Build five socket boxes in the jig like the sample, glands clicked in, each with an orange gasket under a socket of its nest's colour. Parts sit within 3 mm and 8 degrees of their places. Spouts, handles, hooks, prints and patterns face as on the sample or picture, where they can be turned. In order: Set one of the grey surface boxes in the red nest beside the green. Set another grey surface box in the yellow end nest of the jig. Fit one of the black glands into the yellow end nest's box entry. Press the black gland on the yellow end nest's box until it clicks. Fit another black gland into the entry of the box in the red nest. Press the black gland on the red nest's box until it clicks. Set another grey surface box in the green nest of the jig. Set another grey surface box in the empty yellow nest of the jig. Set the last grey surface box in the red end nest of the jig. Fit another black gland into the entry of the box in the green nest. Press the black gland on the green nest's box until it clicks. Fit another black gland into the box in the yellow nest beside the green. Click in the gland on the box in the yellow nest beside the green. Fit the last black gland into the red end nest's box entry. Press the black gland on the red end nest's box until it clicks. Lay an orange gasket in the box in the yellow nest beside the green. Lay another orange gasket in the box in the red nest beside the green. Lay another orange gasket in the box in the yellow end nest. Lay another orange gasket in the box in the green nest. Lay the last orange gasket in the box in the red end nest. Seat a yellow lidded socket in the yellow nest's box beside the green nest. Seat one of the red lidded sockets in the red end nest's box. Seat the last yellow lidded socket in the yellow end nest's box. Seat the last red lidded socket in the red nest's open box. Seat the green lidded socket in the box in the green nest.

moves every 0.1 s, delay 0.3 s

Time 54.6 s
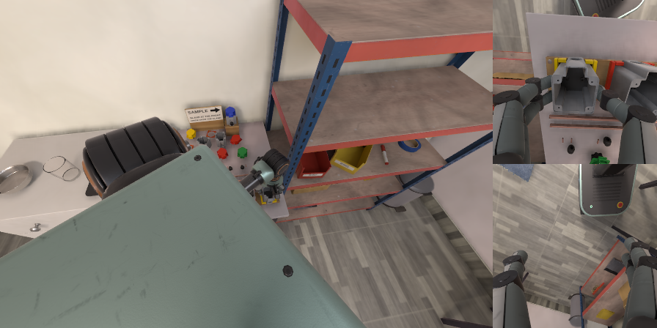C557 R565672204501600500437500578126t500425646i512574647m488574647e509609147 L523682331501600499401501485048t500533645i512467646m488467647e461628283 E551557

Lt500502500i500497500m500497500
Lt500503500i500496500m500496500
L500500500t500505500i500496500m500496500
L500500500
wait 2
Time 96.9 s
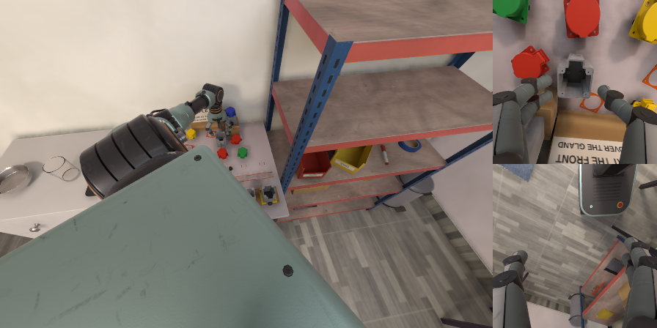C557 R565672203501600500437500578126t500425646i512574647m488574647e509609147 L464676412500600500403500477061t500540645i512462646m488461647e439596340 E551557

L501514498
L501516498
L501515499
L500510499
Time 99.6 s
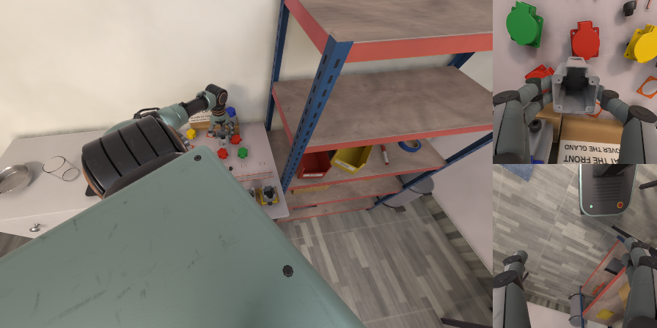C557 R565672203501600500437500578126t500425646i512574647m488574647e509609147 L471670401500600500403500477049t500533645i512467646m488467647e428593336 E551557

L531503454
L529505458
L524506466
L517505477
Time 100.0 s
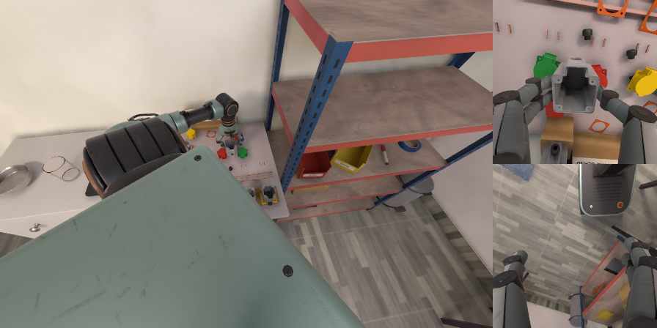C557 R565672203501600500437500578126t500425646i512574647m488574647e509609147 L483671383500600500403500477049t500533645i512467646m488467647e425597331 E551557

L511505485
L506504491
L502503496
hold
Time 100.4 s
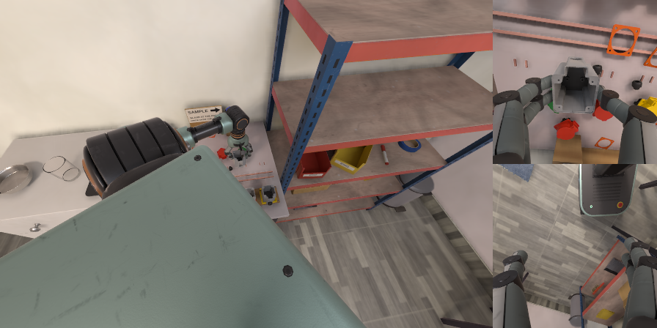C557 R565672203501600500437500578126t500425646i512574647m488574647e509609147 L491674372500600500403500477049t500533645i512467646m488467647e428605325 E551557

hold
hold
B497501500
B488504500
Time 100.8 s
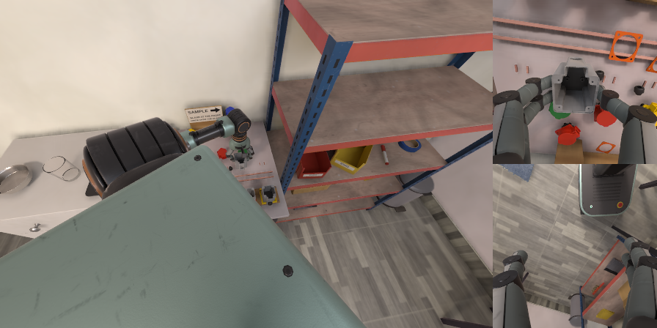C557 R565672203501600500437500578126t500425646i512574647m488574647e509609147 L492675371500600500403500477049t500533645i512467646m488467647e429606324 E551557

L500499499 B476509500
B464514499
B454517499
B447520499
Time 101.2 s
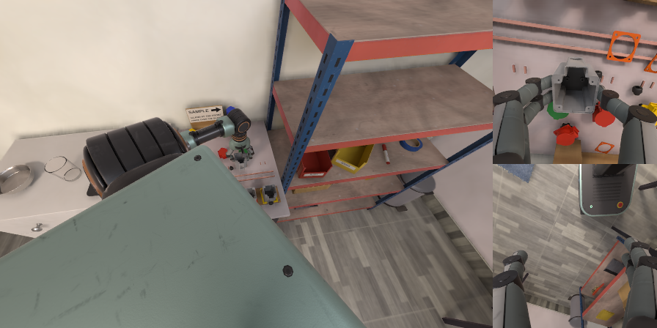C557 R563673203500600500437500578126t500425646i512574647m488574647e506608146 L490675371499600499403499477049t500533645i512467646m488467647e426606323 E551557

B443522499
B443521499
B446519499
B451518500
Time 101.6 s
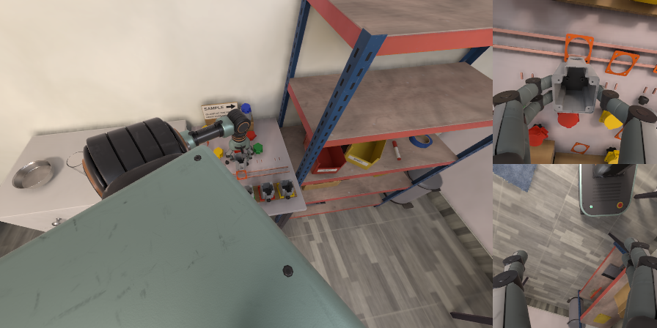C557 R565672203501600500437500578126t500425646i512574647m488574647e509608147 L492674371500600500403500477049t500533645i512467646m488467647e429606324 E551557

B460515500
B470512499
B481507499
B493503500
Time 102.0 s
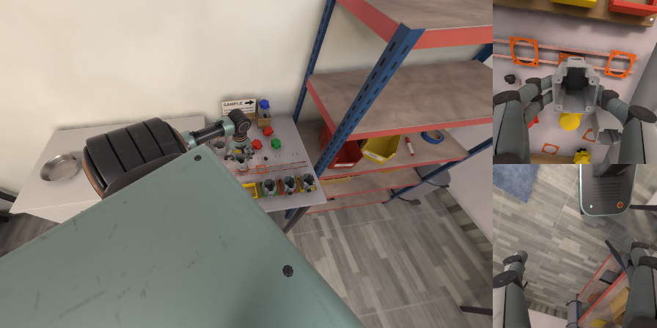C557 R566672204501600500437500578126t500425646i512574647m488574647e510609148 L493675372500600500403500477049t500533645i512467646m488467647e431606324 E551557

hold
hold
hold
hold
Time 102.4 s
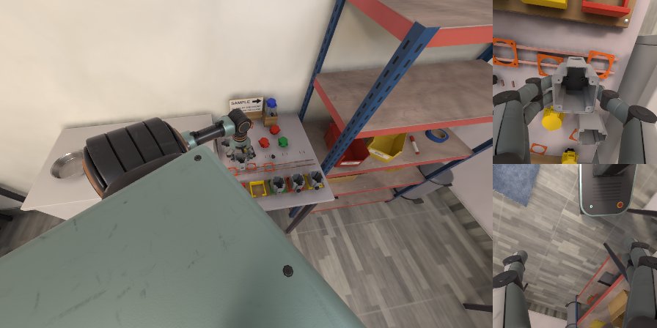C557 R566672204501600500437500578126t500425646i512574647m488574647e510609147 L493675372500600500403500477049t500533645i512467646m488467647e431606324 E551557

hold
L501497492 B500500500
L508496484500501498500
L516495471501502497500
